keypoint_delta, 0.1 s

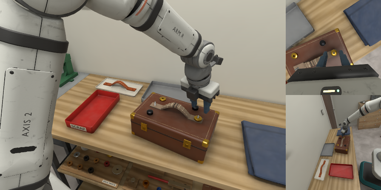R 196 382 497, 25 95 19, 66 -2 -75, 39. Camera 1355, -1 56 83, 100 1 0

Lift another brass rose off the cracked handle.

R500508498502498503500499501
